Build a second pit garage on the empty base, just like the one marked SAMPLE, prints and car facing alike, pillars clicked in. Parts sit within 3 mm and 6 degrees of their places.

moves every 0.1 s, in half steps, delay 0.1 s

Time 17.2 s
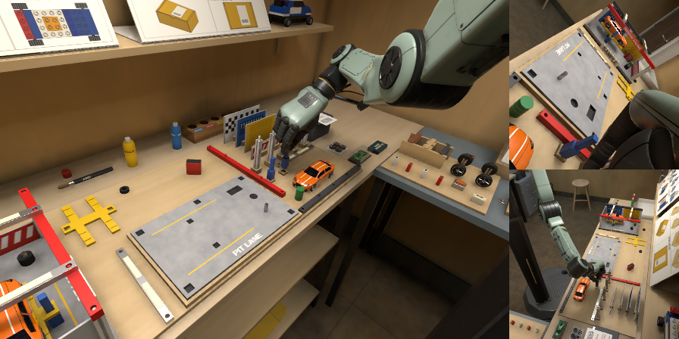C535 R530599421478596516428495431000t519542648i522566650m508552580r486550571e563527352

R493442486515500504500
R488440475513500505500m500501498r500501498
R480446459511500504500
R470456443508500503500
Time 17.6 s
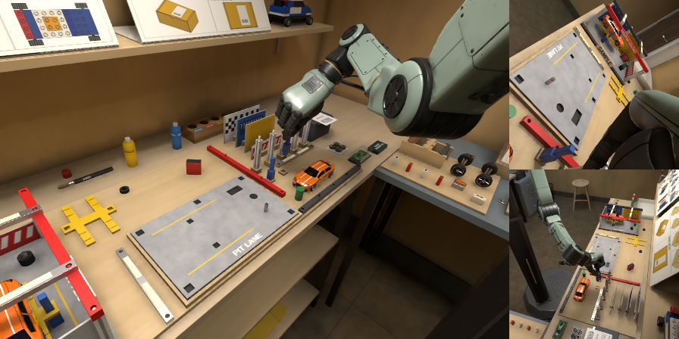C535 R529587418476593526428501431000t519542648i522566650m508553577r486551568e563534342

R461474428
R456496417498500501500
R451512413494502501500
R451520413492502502500
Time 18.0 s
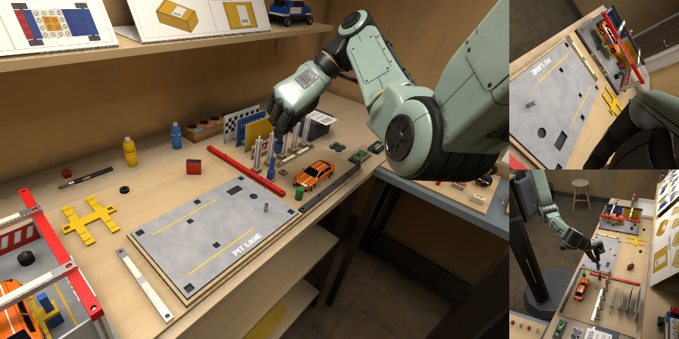C535 R521581403475592530427503431000t519542648i522566650m508553576r486551567e561541327

R452522414491500500500
R455522415491500500500
R455522415491500500500
R454522413492500502500
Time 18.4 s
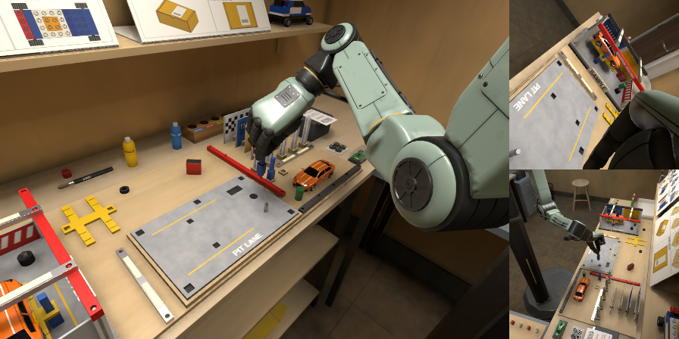C535 R511585384476594524426499432000t519542648i522566650m508553576r486551567e560545311

R455522415492502502500
R455522415491502500500
R455522415491500500500
R456522417492500502500
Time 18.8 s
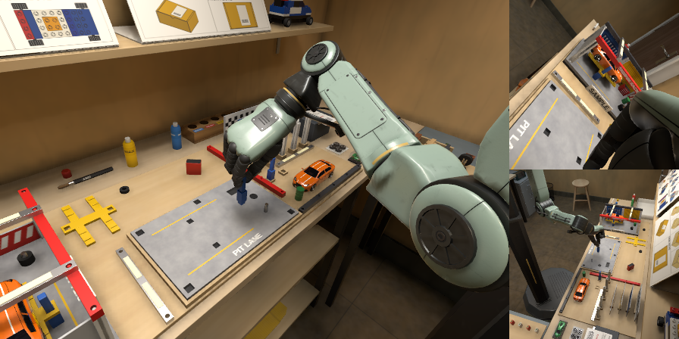C535 R502590367477595520426496433000t519542648i522566650m508553576r486551567e561547298

R461520428492500502500
R468520442494500501500
R482524467496500502500
R494526487
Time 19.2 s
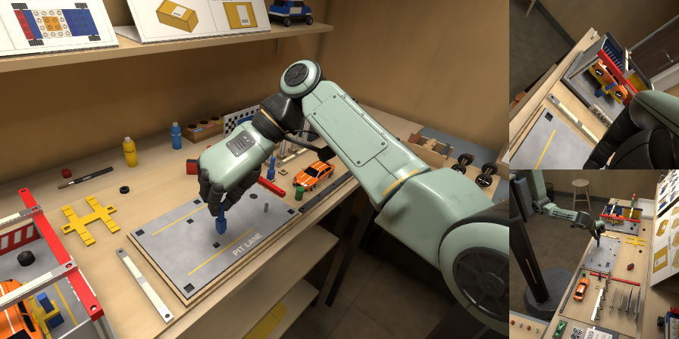C535 R492595349478597514425493434000t519542648i522566650m508553576r486551567e564548289

R499516498
hold
hold
hold
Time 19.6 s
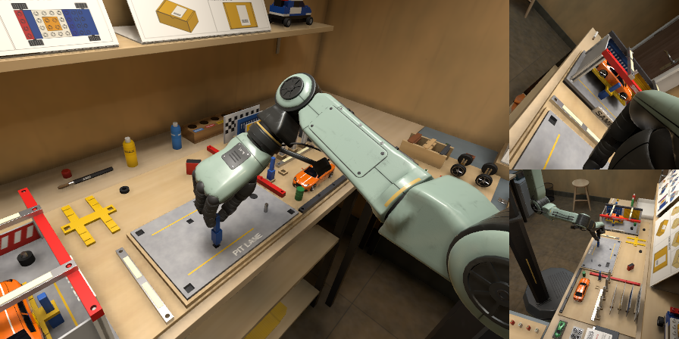C535 R491598347478597513425492434000t519542648i522566650m508553576r486551567e565548288

R500504500499502503500
R500508500
R500510500
R500508500
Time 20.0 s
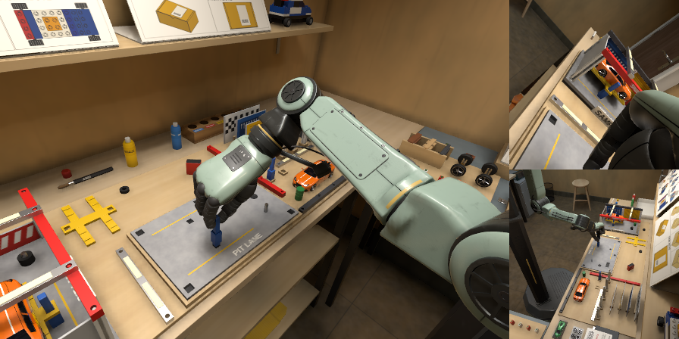C535 R491600347476596513425491435000t519542648i522566650m508553576r486551567e565548287

R500508500
R500510500
R500510500
R500508500
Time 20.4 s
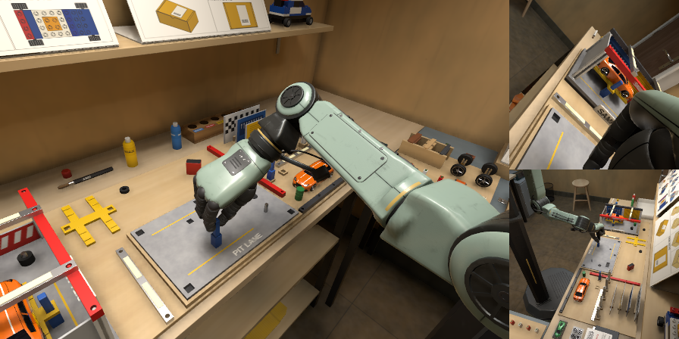C535 R491602347477596513425491435000t519542648i522566650m508553576r486551567e565548287

hold
R500502500
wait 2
Rt501506499i501494498
R500500500t500501500i500499500
Rt500499500i500501500
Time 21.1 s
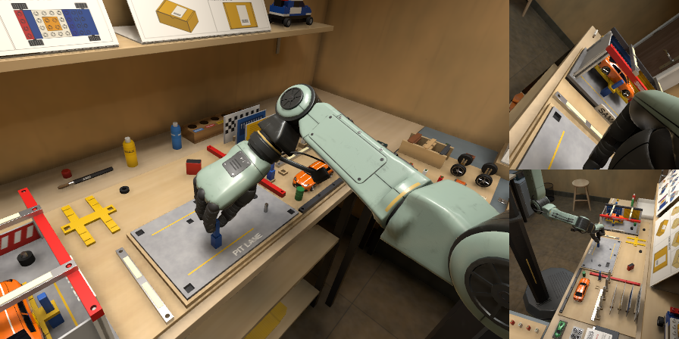C535 R491602347476596513425491435000t519542648i522566650m508553576r486551567e565548288

hold
Rt500499500i500501500
Ri500501500
Rt500495500i499505500
Rt501492500i499510499m500501504r500498505
Rt501493500i499509500m500499505r500499506
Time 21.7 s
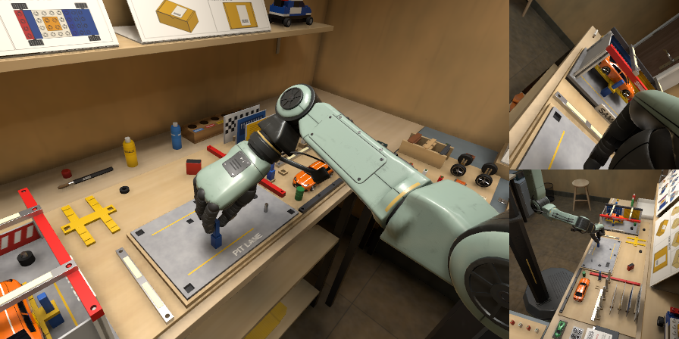C535 R491602347477596513425491435002t519540648i522569650m508553576r486551567e565548288

Rt500497500i499505500m500499510r500500508
R500496500t500501500m500500506r500499507
R500480500m500501505r500499506
R503464505m500500503
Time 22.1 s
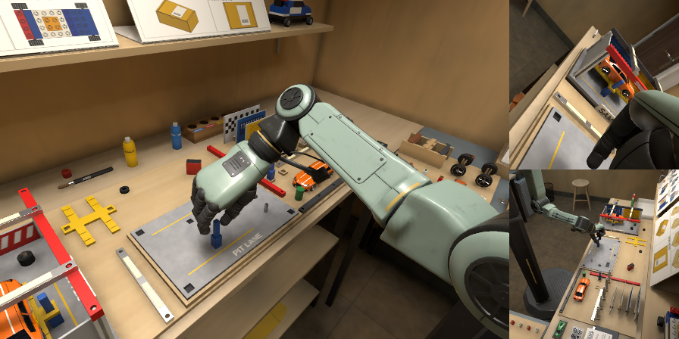C535 R491602347477596513425491435012t519534648i520577650m508552585r486550576e565548288

R517468534m500500503
R531482565502500499500
R539494586501498497500m500500502
R543498595
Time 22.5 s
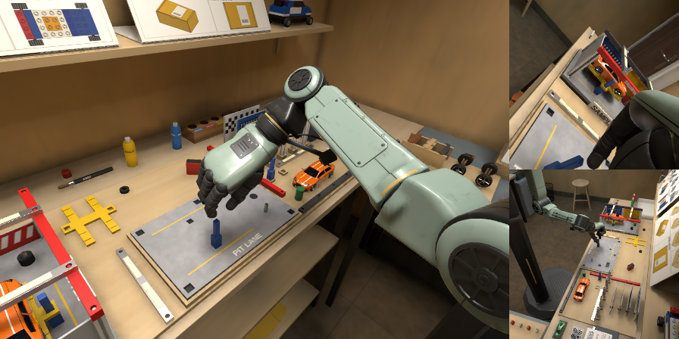C535 R494596352476596514425491434011t519535648i520577650m508553588r486549579e563548292

R545498598501498497500
R545496598
R547496597503498496500
R547498597
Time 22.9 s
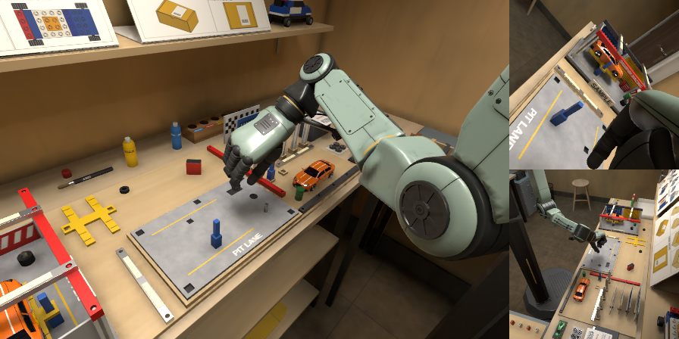C535 R504595375477596514426492433011t519535648i520577650m508552589r486549579e559546308

R545498598
R543498595503498496500
R543498588
R538500579
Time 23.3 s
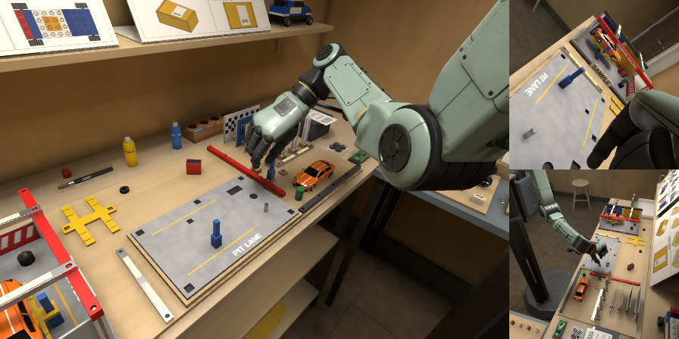C535 R514595396478596514427493432011t519535648i520577650m508552589r486549579e559540328

R527506556
R516512532504498498500
R506510513
hold
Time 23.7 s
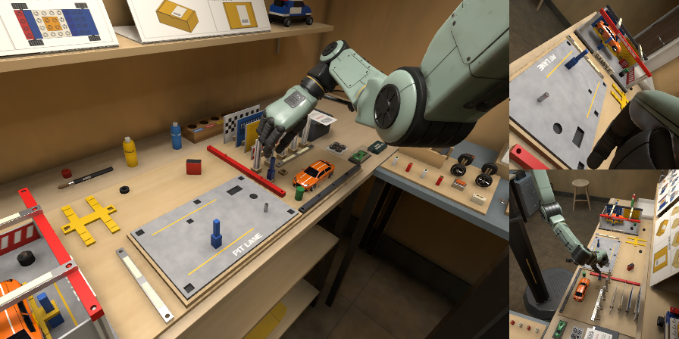C535 R521597409478596515428494431011t519535648i520577650m508552589r486549579e560534340

hold
R497514499499502498500
R498528501t500501500i500498500
R498532501t500504500i501495500
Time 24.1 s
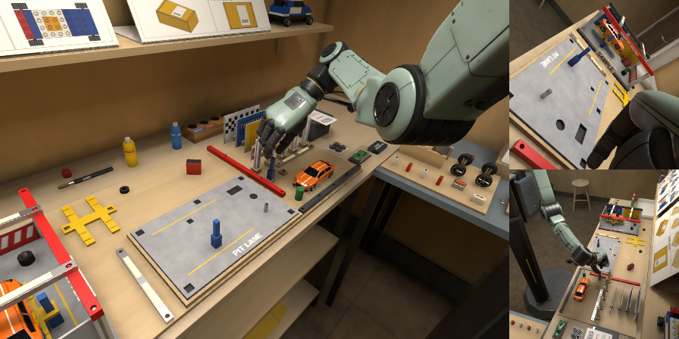C535 R521598410479597515427495431011t519535648i520577650m508552589r486549579e559534341

R500528500i501494500
R501516497t500504500i501494500
Rt500504500i501495500
Ri501495500
